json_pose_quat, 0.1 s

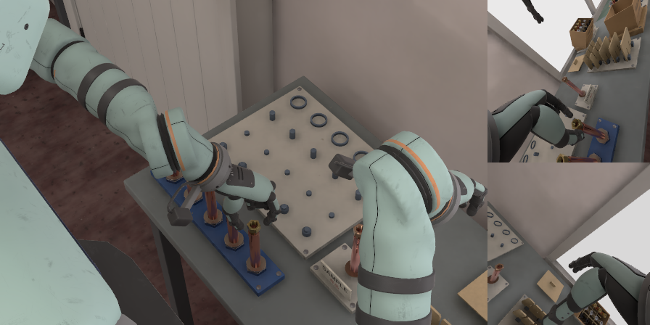R 449 -131 269, 0 0 -100, 100 0 0, 81, tips 13 -10 103, 18 89 104, 3 90 105. L 346 89 124, 0 0 -100, -88 48 0, 16, tips 13 -20 105, 13 -60 105, 6 -37 56. Base. Camera 2 -404 998, 35 52 -78, 80 -61 -4
{"right": {"position": [0.449, -0.131, 0.269], "rotation": [0.001, -0.707, -0.707, 0.002], "gripper": 0.081, "thumb": [0.013, -0.010, 0.103], "index": [0.018, 0.089, 0.104], "middle": [0.003, 0.090, 0.105]}, "left": {"position": [0.346, 0.089, 0.124], "rotation": [0.001, 0.510, -0.860, 0.000], "gripper": 0.016, "thumb": [0.013, -0.020, 0.105], "index": [0.013, -0.060, 0.105], "middle": [0.006, -0.037, 0.056]}, "base": [0.000, 0.000, 0.000]}

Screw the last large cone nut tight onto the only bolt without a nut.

{"right": {"position": [0.449, -0.130, 0.269], "rotation": [0.000, -0.707, -0.707, 0.001]}, "left": {"position": [0.346, 0.088, 0.127], "gripper": 0.017, "thumb": [0.013, -0.018, 0.105], "index": [0.012, -0.060, 0.105], "middle": [0.005, -0.037, 0.060]}}
